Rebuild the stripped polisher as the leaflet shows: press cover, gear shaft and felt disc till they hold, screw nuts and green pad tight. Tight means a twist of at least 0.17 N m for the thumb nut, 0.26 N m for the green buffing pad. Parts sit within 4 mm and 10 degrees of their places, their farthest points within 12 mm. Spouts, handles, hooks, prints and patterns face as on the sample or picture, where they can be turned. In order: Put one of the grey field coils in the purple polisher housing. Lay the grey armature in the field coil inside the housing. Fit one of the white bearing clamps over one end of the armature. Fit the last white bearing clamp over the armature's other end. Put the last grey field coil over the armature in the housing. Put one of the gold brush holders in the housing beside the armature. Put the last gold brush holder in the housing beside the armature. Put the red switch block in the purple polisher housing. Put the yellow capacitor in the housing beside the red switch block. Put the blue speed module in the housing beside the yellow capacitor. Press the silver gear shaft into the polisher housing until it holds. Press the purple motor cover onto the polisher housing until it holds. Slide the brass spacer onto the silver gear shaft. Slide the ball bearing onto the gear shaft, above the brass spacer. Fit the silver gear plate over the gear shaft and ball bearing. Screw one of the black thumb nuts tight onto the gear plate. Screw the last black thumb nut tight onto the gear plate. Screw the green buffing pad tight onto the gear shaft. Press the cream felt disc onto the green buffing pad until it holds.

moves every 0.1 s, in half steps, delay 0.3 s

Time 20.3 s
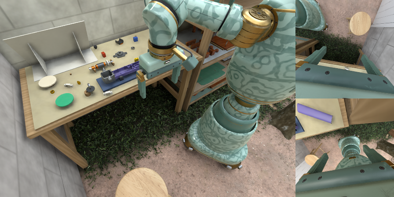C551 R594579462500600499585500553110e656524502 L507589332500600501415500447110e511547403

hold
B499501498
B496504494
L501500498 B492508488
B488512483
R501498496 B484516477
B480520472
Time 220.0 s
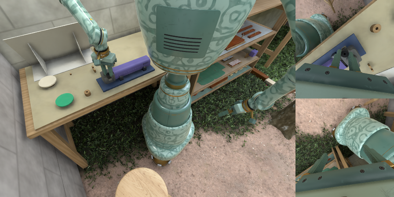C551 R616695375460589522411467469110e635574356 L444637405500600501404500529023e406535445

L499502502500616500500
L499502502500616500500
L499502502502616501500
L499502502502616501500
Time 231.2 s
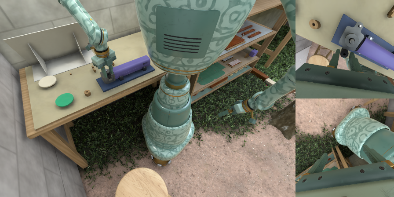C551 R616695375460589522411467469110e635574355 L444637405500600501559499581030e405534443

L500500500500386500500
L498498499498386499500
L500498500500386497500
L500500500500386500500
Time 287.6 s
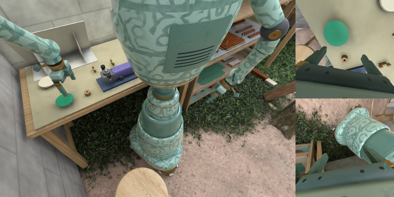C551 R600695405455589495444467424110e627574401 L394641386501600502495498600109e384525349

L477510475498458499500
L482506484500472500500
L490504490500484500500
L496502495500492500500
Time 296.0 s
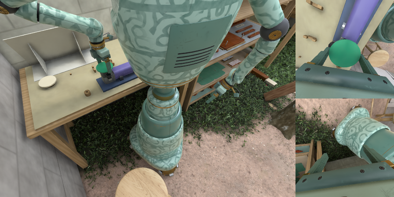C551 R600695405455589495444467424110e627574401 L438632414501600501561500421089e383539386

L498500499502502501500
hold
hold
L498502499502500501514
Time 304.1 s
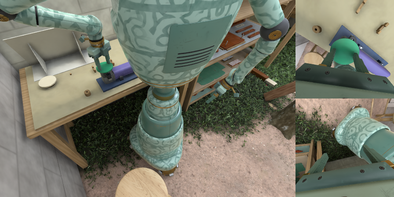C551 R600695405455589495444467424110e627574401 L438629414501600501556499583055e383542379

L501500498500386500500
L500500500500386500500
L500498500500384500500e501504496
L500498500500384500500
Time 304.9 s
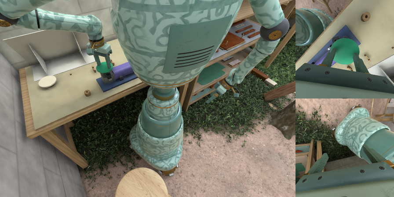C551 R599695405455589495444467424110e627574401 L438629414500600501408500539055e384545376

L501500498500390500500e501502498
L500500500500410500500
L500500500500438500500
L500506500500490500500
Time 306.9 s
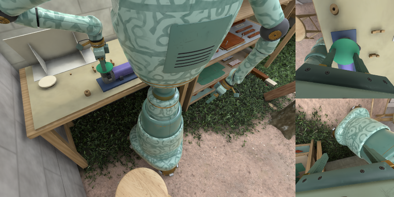C551 R600695405455589495444467424110e626574401 L438630414500600501489499599055e383543378

L500510500500618500500e501496516
L500510500500618500500
L500510500500618500500
L498510499499616502500
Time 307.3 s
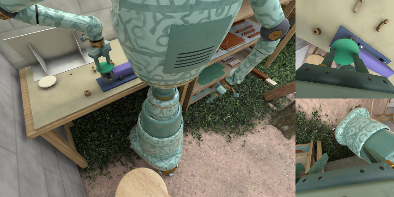C551 R600695405455589495444467424110e627574401 L438630414500600501570499571055e383541381

L498510499499616502500
L498510499500618500500e502500507
L498510499500614500500e502502507
L498504499499592502500
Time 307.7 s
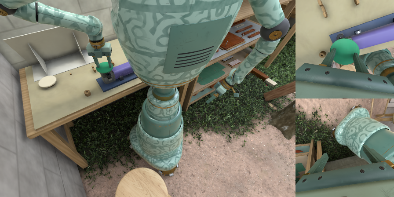C551 R600695405455589495444467424110e627574401 L438630414500600501600500491055e383539384

L498498499499568502500
L500496500500538500500
hold
hold
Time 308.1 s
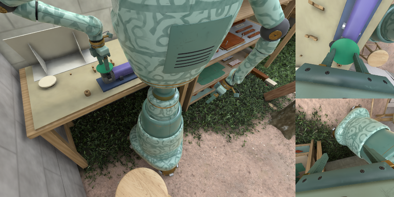C551 R600695405455589495444467424110e627574401 L438630414500600501563500422055e383538385

hold
L500500500500478500500
L498500499500450500500
L498500499500422500500
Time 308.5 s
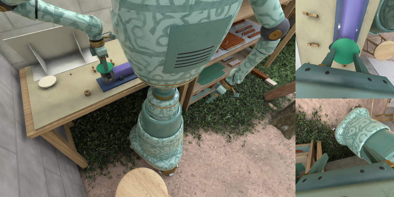C551 R600695405455589495444467424110e627574401 L438629414500600501549500413055e383537386

L500500500502400501500
L500500500502392501500
L500500500500390500500
L501500498500390500500
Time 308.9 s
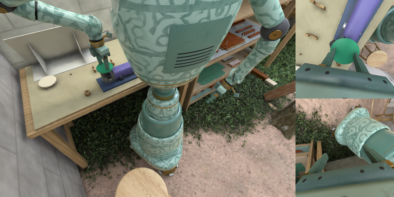C551 R600695405455589495444467424110e627574401 L438629414500600501576500435055e383538384

L501500498500390500500
L500500500502390501500
L500500500502390501500
L500500500501390498500e500502493
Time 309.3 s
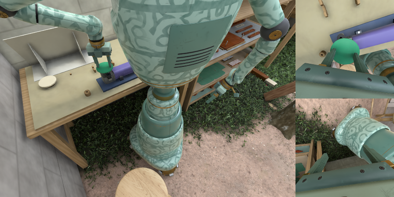C551 R600695405455589495444467424110e627574401 L438629414500600500599500513055e383540381

L500500500501390498500
L500500500500388500500
L500500500500388500500
L500500500500390500500
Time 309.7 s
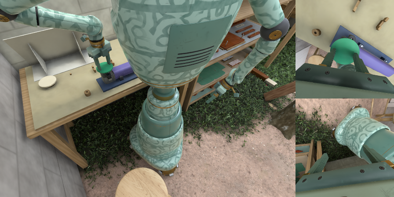C551 R600695405455589495444467424110e627574401 L438629414500600501556499583055e383542379

L501500498500390500500
L501500498500390500500
L500498500500390500500
L500498500500390500500e501502498
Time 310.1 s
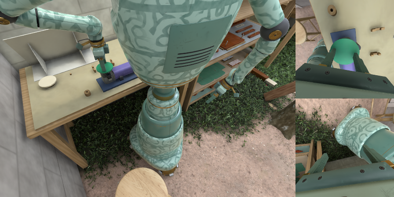C551 R600695405455589495444467424110e627574401 L438629414500600501475499597055e383544377

L500500500500390500500
L502500501500390500500
L500500500500390500500
L500500500502390501500
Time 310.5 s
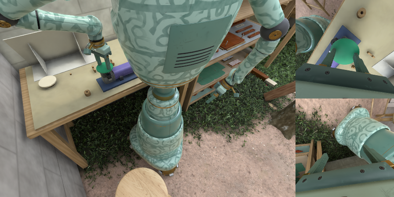C551 R600695405455589495444467424110e627574401 L438629414500600501411500545055e384545375

L500500500502390501500
L500500500500390500500
L500500500500394500500
L500500500500414500500e500500497
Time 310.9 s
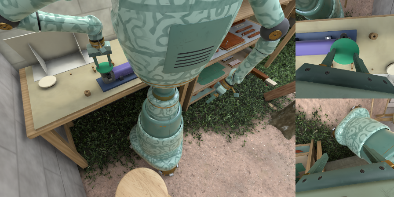C551 R600695405455589495444467424110e627574401 L438629414500600501407500463055e384547374

L500500500501442498500
L500508500500490500500
L500514500500540500500
L501514498500580500500
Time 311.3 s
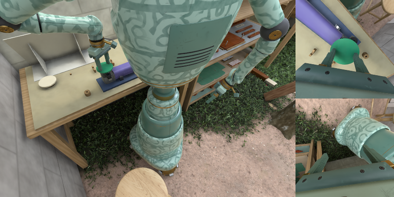C551 R600695405455589495444467424110e627574401 L438629414500600500458500409055e385548373

L501514498500604500500
L500514500500614500500
L500514500499616502500e499498517
L500514500499616502500
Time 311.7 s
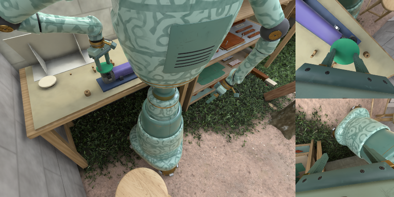C551 R600695405455589495444467424110e626574401 L438630414500600501440501420055e385547373

L500514500500616500500
L500514500499616502500
L500514500499616502500
L500514500500616500500
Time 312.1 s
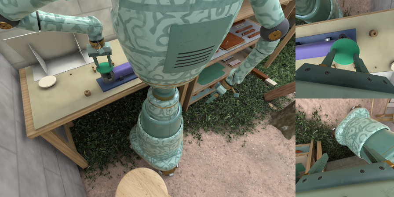C551 R600695405455589495444467424110e626574401 L438630414500600501400500493055e384546375

L500514500500616500500
L500514500499616502500e499498517
L500514500500616500500e500496520
L500514500500616500500
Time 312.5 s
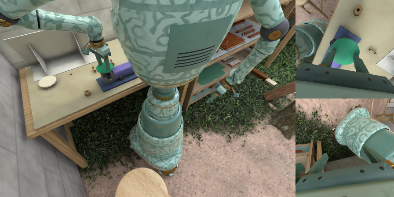C551 R600695405455589495444467424110e626574401 L438630414500600501423500564055e384544376

L500514500500616500500
L500514500500616500500
L500514500500616500500
L500514500500616500500
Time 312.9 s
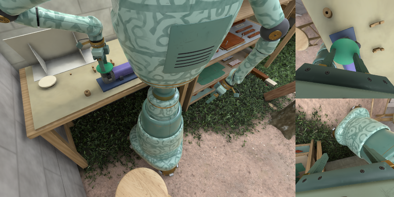C551 R600695405455589495444467424110e627574401 L438630414500600501499499600055e383543379

L500514500500616500500e501494521
L500514500500618500500
L500514500499618502500
L498514499499616502500
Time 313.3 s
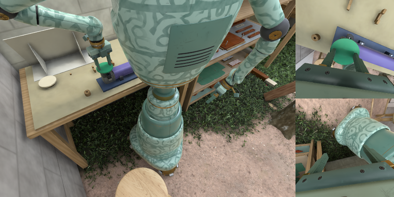C551 R600695405455589495444467424110e627574401 L438630414500600501583499556055e383541381

L498514499500612500500
L498514499500592500500e503508502
L498514499499566502500
L500514500500542500500
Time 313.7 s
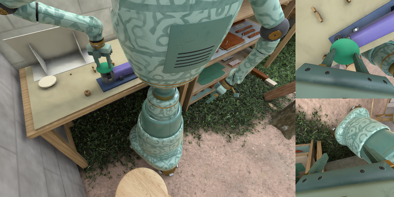C551 R600695405455589495444467424110e626574401 L438630414500600501596500472055e383539384

L500514500500524500500
L500514500500512500500
L498514499500508500500
hold
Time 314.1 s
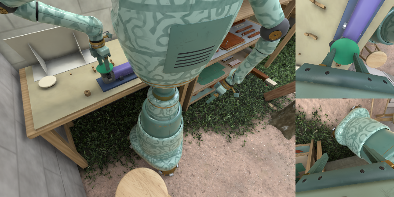C551 R600695405455589495444467424110e627574401 L438630414501600501569500428055e383538385

hold
L500504500
L500498500
L500496500
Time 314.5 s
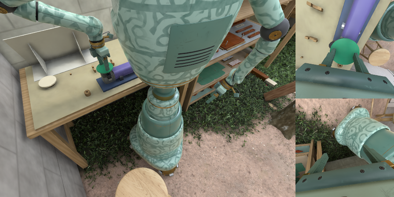C551 R600695405455589495444467424110e627574401 L438630414500600501565500424055e383538385

hold
hold
hold
L500500500500482500500
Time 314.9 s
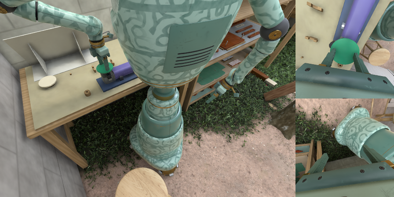C551 R599695405455589495444467424110e627574401 L438630414501600501565500424055e383538385

L500500500500458500500
L500500500500434500500
L500500500500420500500
L498500499502430501500
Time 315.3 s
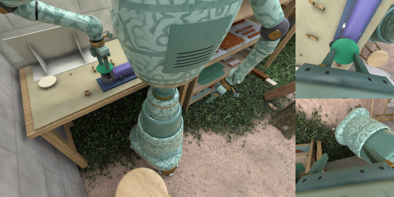C551 R600695405455589495444467424110e627574401 L438630414500600501569500427055e383538385

L498502499500452500500
L500510500500490500500
L501518498500528500500
L501518498500558500500
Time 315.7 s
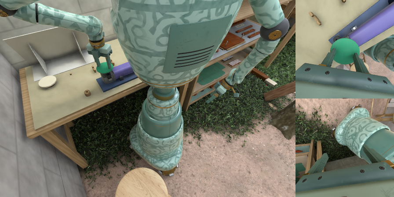C551 R600695405455589495444467424110e627574401 L438630414500600501596500471055e383540382

L501518498499572502500
L501518498499564502500
L500518497500550500500
L498518496500536500500
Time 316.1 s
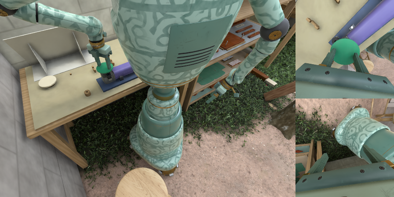C551 R600695405455589495444467424110e626574401 L438630414500600501591500459055e383539383

L497518498499526502500
L497518498499518502500
hold
L495518496500510500500
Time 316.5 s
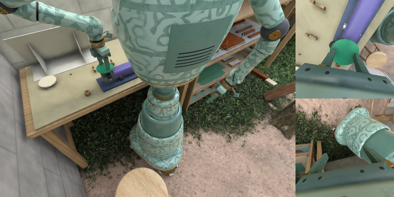C551 R600695405454589495444467424110e626574401 L439630414501600501570500429055e383539384

hold
hold
L497506498
L498498496
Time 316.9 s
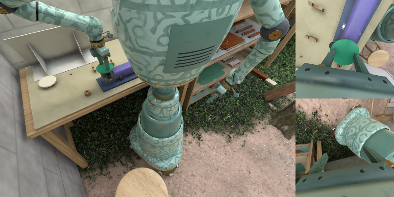C551 R600695405454589495444467424110e626574401 L439630414501600501567500426055e383538384

L498496496
hold
hold
hold
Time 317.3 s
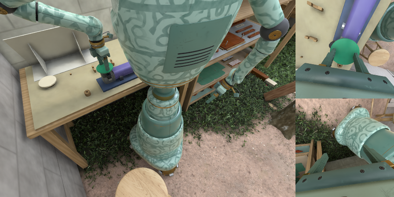C551 R599695405455589495444467424110e627574401 L438630414501600501566500424055e383538384

L499488502
L499478502500498500500
L492470501500492500500
L478468499500486500540
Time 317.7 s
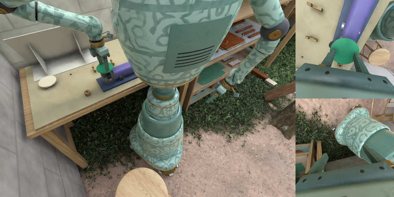C551 R600695405455589495444467424110e627574401 L438629414501600501565500424055e383538384

L458476498500472500540
L443488499500460500533
L430502499500452500500
L423512499500446500500
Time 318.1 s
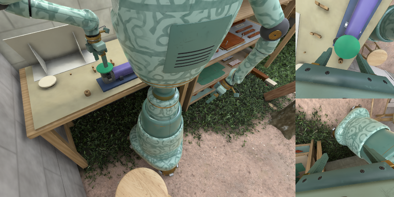C551 R600695405455589495444467424110e627574401 L436624414501600501569500428077e381534380

L421518498500444500500
L418520498500444500500
L418520498500444500500
L418522498500444500500
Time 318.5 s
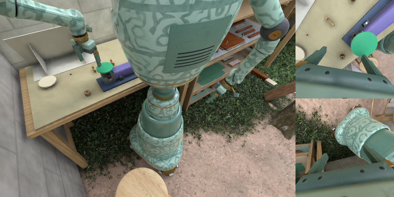C551 R600695405455589495444467424110e627574401 L419624414501600501592500461110e380530367

L420522499500444500500
L420524499500444500500
L418524498499444502500
L418524498500444503500
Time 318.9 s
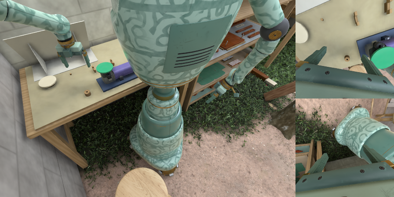C551 R600695405455589495444467424110e627574401 L401629414501600501600499504110e381528361

L417524500502444501500
L416524499500442500500e497506523
L416524499499442502500e497506530
L417524500499444502500
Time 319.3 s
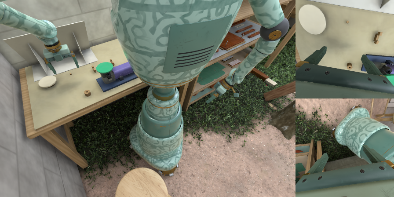C551 R600695405455589495444467424110e627574401 L383634413501600501589499546110e381528361

L418524498500444500500
L418522498500444500500
L426520499499450502500
L437516500500458503500
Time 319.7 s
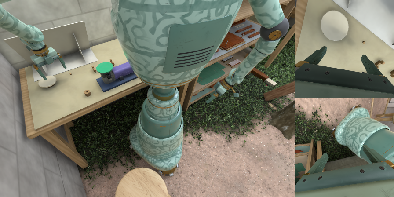C551 R599695405455589495444467424110e627574401 L364640413501600501560498580110e381530367

L457512500500470503500
L476506499499484502500
L490502500500494500500
L497500500
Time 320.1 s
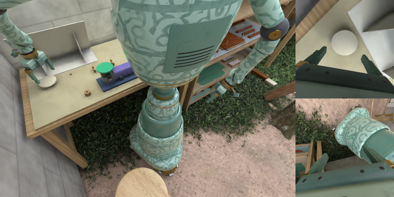C551 R599695405455589495444467424110e627574401 L349644413501600502527498596110e381536375

hold
hold
L500508500
L498518499
L498530499
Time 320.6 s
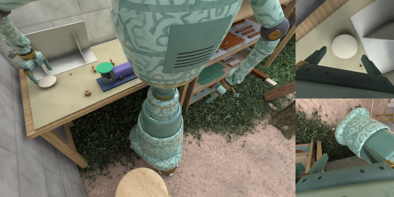C551 R600695405455589495444467424110e627574401 L347645413501600502523498597110e382538377

L497538500
L499538502499500502500
L499530502
L499518502
